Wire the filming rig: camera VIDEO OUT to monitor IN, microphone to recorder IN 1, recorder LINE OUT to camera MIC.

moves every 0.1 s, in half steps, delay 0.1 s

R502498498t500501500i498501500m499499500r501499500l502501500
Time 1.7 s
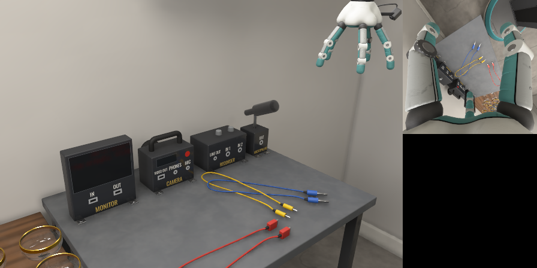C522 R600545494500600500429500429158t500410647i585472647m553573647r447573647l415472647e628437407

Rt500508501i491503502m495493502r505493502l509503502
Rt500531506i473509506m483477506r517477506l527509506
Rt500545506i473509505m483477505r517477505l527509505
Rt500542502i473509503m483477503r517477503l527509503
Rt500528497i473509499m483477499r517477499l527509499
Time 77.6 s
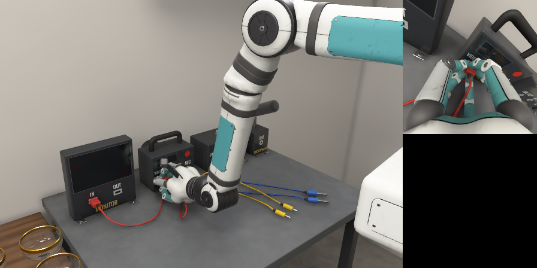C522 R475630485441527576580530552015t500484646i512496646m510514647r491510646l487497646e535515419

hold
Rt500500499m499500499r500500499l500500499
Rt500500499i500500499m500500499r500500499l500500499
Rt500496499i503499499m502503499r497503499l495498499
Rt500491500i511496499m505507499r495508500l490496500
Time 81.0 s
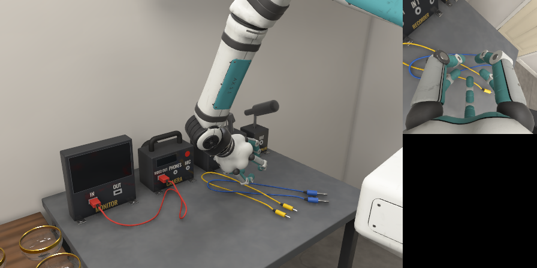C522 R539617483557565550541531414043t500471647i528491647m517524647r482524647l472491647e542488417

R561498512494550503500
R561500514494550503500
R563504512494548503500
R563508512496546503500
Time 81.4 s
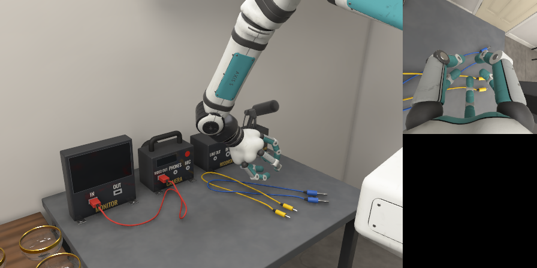C522 R552618485569568523506527404043t500471647i528491647m517524647r482524647l472491647e549492426

R561510510496546503500
R557510510494546503500
R555510509496542503500
R548510506496536501500
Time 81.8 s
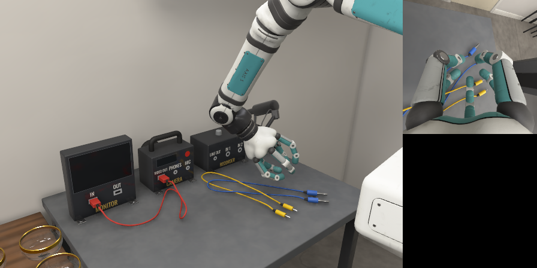C522 R564620486571570497473523406043t500471647i528491647m517524647r482524647l472491647e556497434

R536506505496526501500
R522502503498516502500
hold
hold
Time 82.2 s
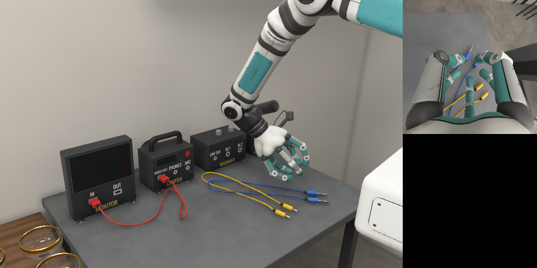C522 R569621487569571486461521411043t500471647i528491647m517524647r482524647l472491647e560500437

hold
hold
Rt500498500i499500500m499499500r503496500l504502500
hold
Rr503496499
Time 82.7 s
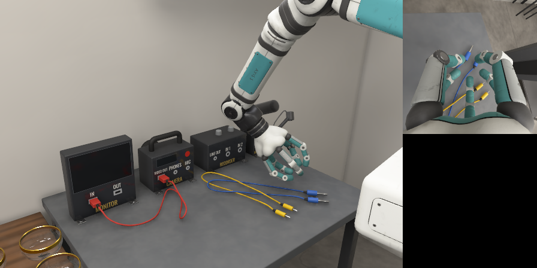C522 R569621487569571487461521410042t500470647i528491647m517524647r484523647l474492647e560500437

hold
Rl501500500
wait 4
R517512496
R533526492
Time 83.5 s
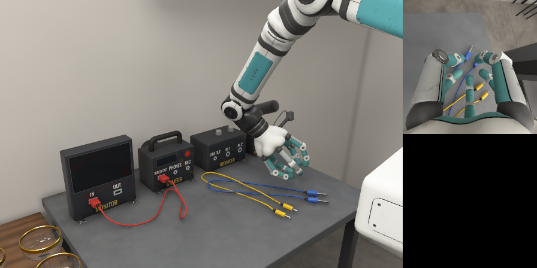C522 R569621487569571487461521410040t500469647i527491646m516523647r486520646l477493647e561500438

R546536490500502500500
R548540490
R545540492
R536536491
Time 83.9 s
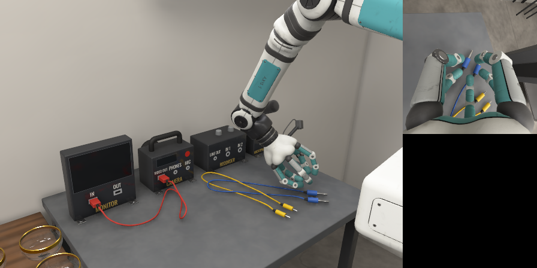C522 R579630485569571486460521411040t500469647i527491646m516523647r486520646l477493647e564504440

R525528493
R512518498
R506508499
R502502498
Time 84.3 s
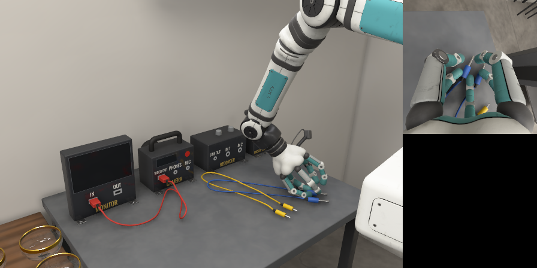C522 R583635484569571486460521411039t500469647i527491646m516523647r486520646l477492647e565506442

Rr499500501
Rr498499501l498501500
Rr501495501l503503500
Rr502492501l505505501
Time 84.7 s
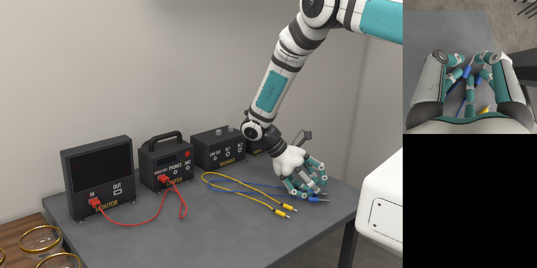C522 R583635484569571486460521411039t500469647i527491646m516523647r487519647l478492646e565506442

Rr503490500l508507500
Rr503489499l509508499
Rr502489496l508509497
Rr499490494l507510495
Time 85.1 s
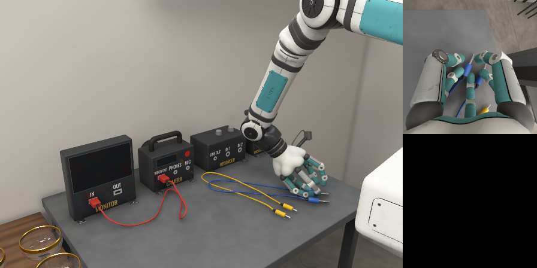C522 R583635484569571486460521411036t500469647i527491646m516523647r490517649l482492649e565506442

Rr491495497l501510495
Rr486498498l495510497
Rr484497497l491510497
hold
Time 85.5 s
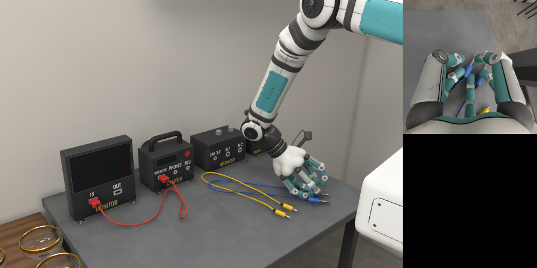C522 R583635484569571486460521411039t500470647i527491646m516523647r487519647l479494647e565506442

hold
hold
Rr510493500l509498501
Rr511494501l513497500
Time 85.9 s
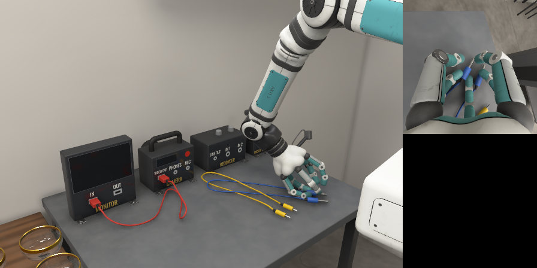C522 R583635484569571486460521411041t500469647i527491646m516523647r483520645l476495646e565506442

Rr512494500l514496500
Rr510492499l513500498
Rr503493499l506505499
Rr495494499l498510498
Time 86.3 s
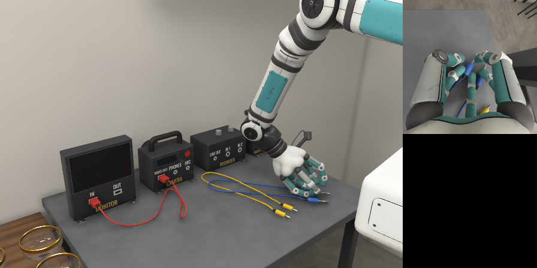C522 R583635484569571486460521411034t500469647i527491646m516523647r496515647l489489647e565506442

hold
Rr489502499l489505499
Rr485503499l486506499
Rr483502499l485507499
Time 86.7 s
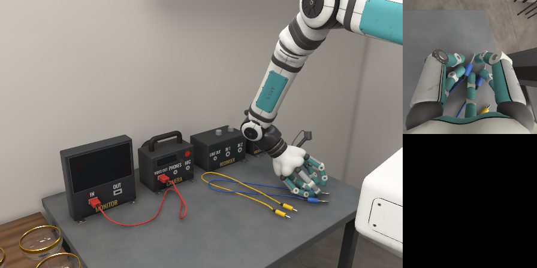C522 R583635484569571486460521411037t500470647i527491646m516523647r489518648l481492647e565506442

Rr486500498l489507498
Rr490497499l494507500
Rr496494500l501506502
R500504498
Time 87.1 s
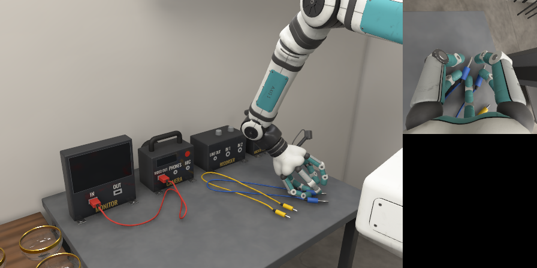C522 R583635484569571486460521411041t500469647i527491646m516523647r482520645l474494645e565506442

hold
hold
R504488497
R504472497
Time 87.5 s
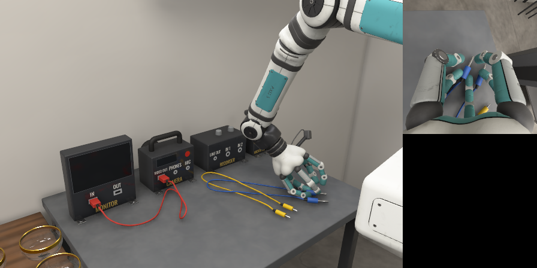C522 R583635484569571486460521411040t500469647i527491646m516523647r483519647l476494647e565505441

R502464498
R502466498r513494498l511499497
R500480498
R500492498
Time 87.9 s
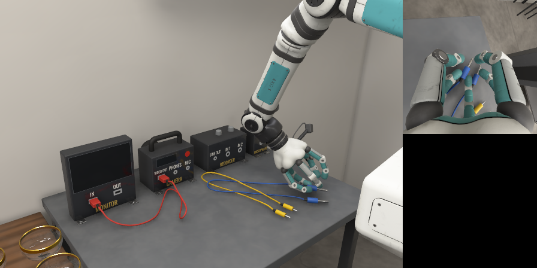C522 R583628484569571486460521411039t500469647i527491646m516523647r486519647l477493648e566500440

Rr501498501l501501500
R502498500r499500501l501501500
R502498500r498500501l503500499
R499496504500492498500
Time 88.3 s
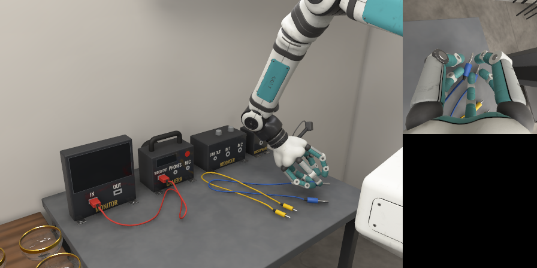C522 R583628484569571486460521411036t500469647i527491646m516523647r492518648l481491647e566500440

R496492512500482498500
R493488519498472498500r503498499l503501499
R493486525498462498500r506497499
R492486531498454498500r507496498l501501500
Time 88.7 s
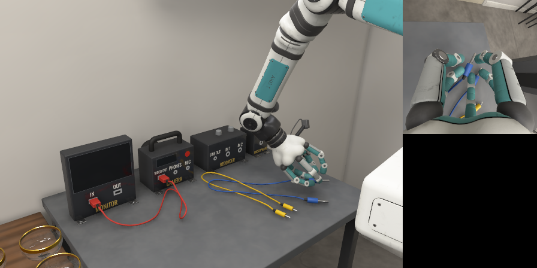C522 R582626488572570496475521406036t500469647i527491646m516523647r493518648l485490646e564498439

R492486533498452498500r506496498l499500500
R492488533498452498500r502498499
R492490533498452498500r499500501
R492494533498452498500r501499500l503501499
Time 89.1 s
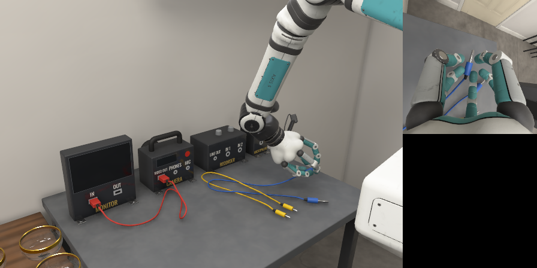C522 R580624496570569521510520402033t500469647i527491646m516523647r499515646l484490646e563493436

R491496535500452498500r502499499
R494498533500450498500
R494498533498450498500
R494498533498452498500
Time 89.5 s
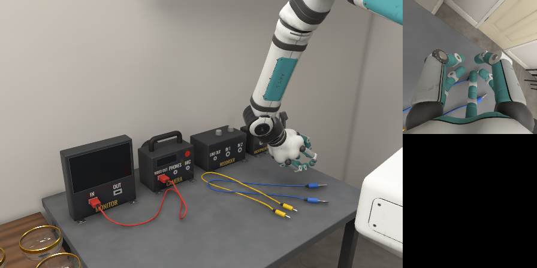C522 R578623504559568544544518412033t500469647i527491646m516523647r500514646l487491645e564490436

R494498531498452498500
R494498531498452498500
R496498534498450498500
R496498534498450498500
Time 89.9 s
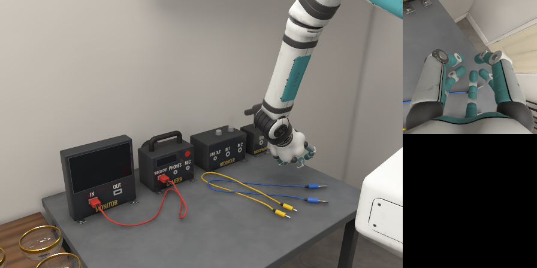C522 R575623512542567561573515433033t500469647i527491646m516523647r500514646l487491645e568488437

R494498533498452498500
R493498535500452498500
R495498536500450498500
R493498535498450498500
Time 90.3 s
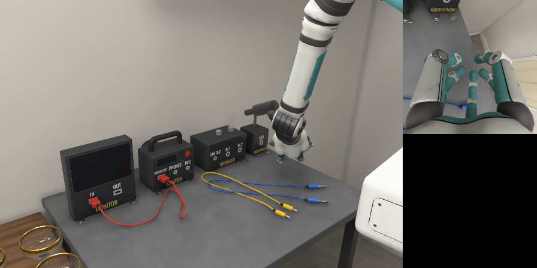C522 R573623520519568571592513463033t500469647i527491646m516523647r500514646l487491645e576486440

R493498535498452498500
R493500535498452500500
R493502535498454500500
R495502536498456498500
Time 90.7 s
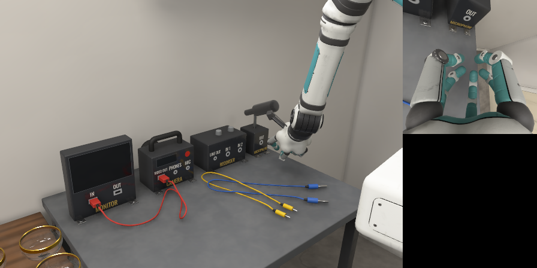C522 R571624528495569572599511497033t500469647i527491646m516523647r500514646l487491645e585488443

R494502533498456498500
R494502529500458500500
R494502527500462500500
R497502522498468498500
